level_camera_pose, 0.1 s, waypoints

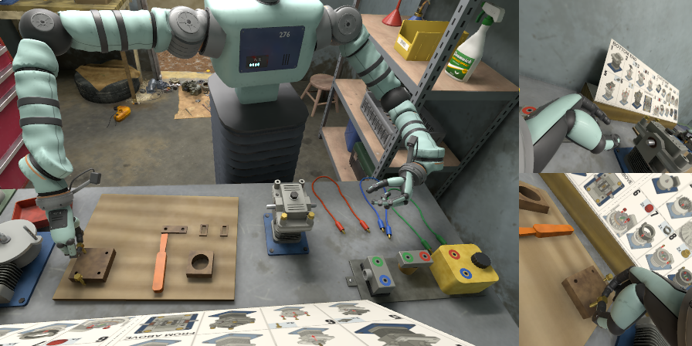R -380 617 329, 0 100 0, 25 0 -97, 2, tips 15 27 90, 16 48 92, 5 36 56. L 312 521 439, -96 26 -8, -9 0 100, 12, tips 13 -22 104, 13 -56 105, 5 -37 62. Base. Camera 678, 4 72 69, 100 -6 0
R405654332500600500525500403002t500500500i500500500m500500500 L578630360404526492491500600012t500500500i500500500m500500500 B500500500

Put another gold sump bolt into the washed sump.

R406644333500600500526500404000t501505498i501494497m500500498 L578630360404526492491500600011
